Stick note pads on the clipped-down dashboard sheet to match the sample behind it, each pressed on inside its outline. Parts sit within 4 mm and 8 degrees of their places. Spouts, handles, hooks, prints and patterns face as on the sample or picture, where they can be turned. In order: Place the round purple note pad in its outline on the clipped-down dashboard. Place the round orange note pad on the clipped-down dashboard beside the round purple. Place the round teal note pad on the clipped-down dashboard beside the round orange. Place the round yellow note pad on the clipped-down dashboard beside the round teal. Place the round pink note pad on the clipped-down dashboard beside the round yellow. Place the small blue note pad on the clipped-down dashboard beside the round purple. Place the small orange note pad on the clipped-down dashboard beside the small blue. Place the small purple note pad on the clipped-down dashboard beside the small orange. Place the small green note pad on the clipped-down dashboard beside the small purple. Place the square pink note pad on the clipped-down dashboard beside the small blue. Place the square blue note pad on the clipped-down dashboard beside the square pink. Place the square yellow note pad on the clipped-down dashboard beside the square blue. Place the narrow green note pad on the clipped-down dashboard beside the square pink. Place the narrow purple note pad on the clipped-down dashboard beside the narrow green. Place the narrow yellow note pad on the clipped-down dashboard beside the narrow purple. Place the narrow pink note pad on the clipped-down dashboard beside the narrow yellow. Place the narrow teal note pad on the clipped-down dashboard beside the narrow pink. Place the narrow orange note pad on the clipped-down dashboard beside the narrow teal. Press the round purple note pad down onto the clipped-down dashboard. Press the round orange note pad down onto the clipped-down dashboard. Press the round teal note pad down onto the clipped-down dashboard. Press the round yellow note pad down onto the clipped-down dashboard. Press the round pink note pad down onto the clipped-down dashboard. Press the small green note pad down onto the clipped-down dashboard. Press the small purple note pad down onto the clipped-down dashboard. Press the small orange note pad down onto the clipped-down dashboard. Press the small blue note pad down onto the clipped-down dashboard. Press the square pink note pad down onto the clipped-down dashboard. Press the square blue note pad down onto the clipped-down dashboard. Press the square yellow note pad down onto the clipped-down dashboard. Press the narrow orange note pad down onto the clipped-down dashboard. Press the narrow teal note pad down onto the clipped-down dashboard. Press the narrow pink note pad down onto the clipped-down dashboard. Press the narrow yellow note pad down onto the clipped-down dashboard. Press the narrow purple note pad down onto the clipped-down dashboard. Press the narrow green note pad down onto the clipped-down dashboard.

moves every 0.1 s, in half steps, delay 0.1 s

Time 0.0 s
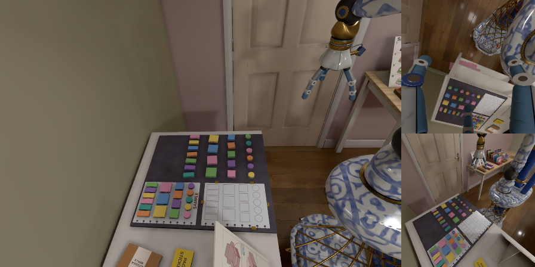C543 R595618423500600500479500402142t500418647i571541647m429541647e636535356

hold
R500498500t500506500i495497500m505497500
R500496500t500512500i490494500m510494500
Rt500511500i490494500m510494500
Rt500509499i491495499m509495499
Rt500506500i491495500m509495500
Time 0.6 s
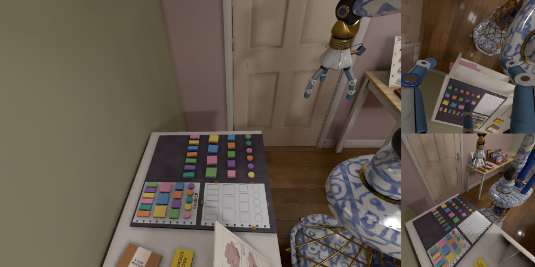C543 R595617423500600500479500402129t500427647i563536647m437536647e636535356

Rt500505500i490495500m510495500
Rt500506500i490494500m510494500
Rt500507500i490494500m510494500
Rt500508500i490494500m510494500
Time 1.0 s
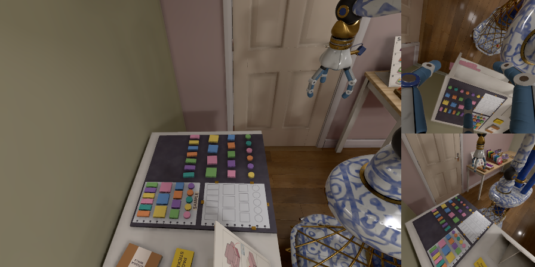C543 R595617423500600500479500402103t500437647i550529647m450529647e636535356

Rt500508500i490494500m510494500
Rt500508500i490494500m510494500 B504493504
Rt500508500i490494500m510494500 B511481512
Rt500508500i489494500m511494500 B520467520
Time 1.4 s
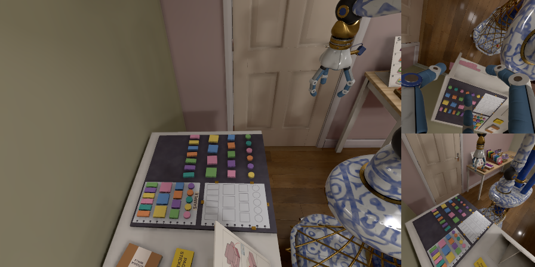C543 R594617423500600500480500402078t500447647i538522647m462522647e635535357

Rt500511500i489494500m511494500 B526458526
Rt500512500i489494500m511494500 B528454529
Rt500512500i495497500m505497500 B527456528
Rt500512500i496497500m504497500 B522463523
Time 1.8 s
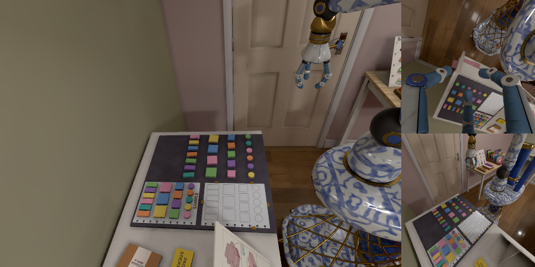C543 R583617439500600500487500401050t500459647i526515647m475515647e629535374

Rt500512500 B515475516
Rt500506498i490494496m510494496 B507488508
Rt500502500i499500500m501500500
Rt500502500
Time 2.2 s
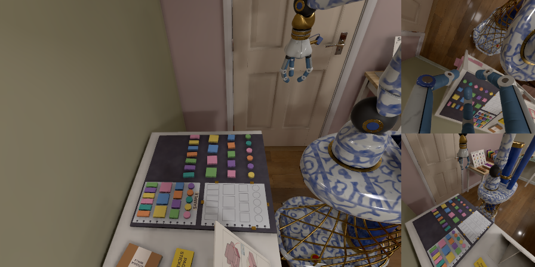C543 R574617448500600499492499400035t500473647i522512647m478512647e623535387

hold
hold
hold
hold
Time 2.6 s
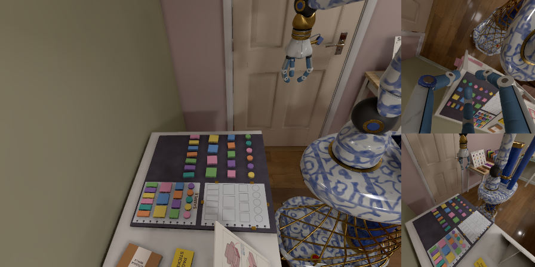C543 R574617448500600500492500400033t500475646i521512647m479512647e623535386

R497502497500502500500
R494504492500504500500
R485508481500508500500
R472516468500510500500
R459526453500512500500
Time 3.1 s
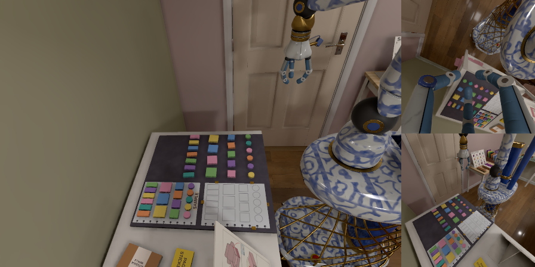C543 R573618446500600500488500401033t500475646i521512647m479512647e623535386

R449532441500514500500
R443540432500516500500
R440544427499516501500
R439548425499516501500
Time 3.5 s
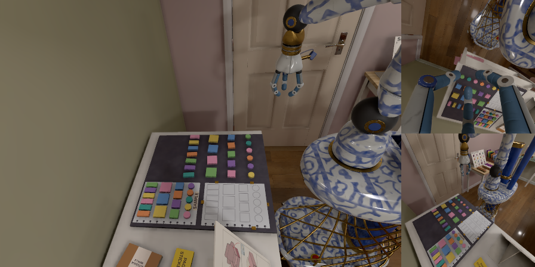C543 R563625434501600500478500402033t500475646i521512647m479512647e622535386

R439550428499516501500
R440554429499516501500
R442558431500516503500
R444562434500516503500
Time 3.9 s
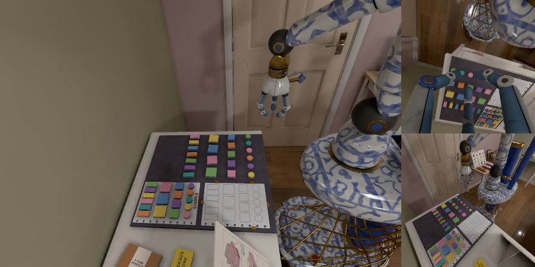C543 R551634420501600500468500405033t500475646i521512647m479512647e614534388

R446566435499516501500
R446570438499516501500
R449572441499516501500
R456572447499516501500
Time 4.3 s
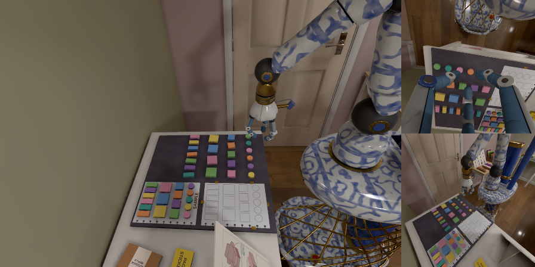C543 R538650404501600500455501410033t500475646i521512647m479512647e599536390

R463566457500514503500
R474554470500512503500
R481540479499510501500
R488524489499508501500
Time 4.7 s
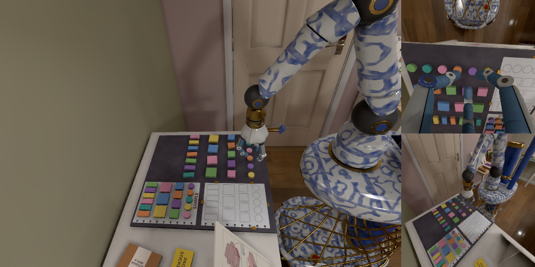C543 R531664395500600500446501416033t500475646i521512647m479512647e584540390

R494514494
hold
R499502499
hold
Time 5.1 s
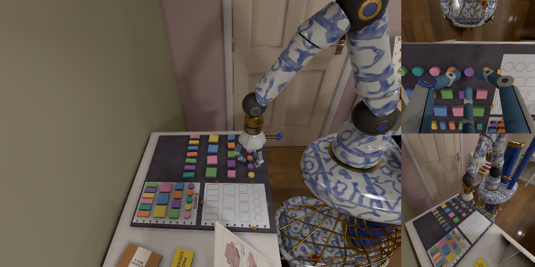C543 R529668393500600500443500418033t500475646i521512647m479512647e580542390

hold
hold
R500516500
R499530499
R500528497500502500500
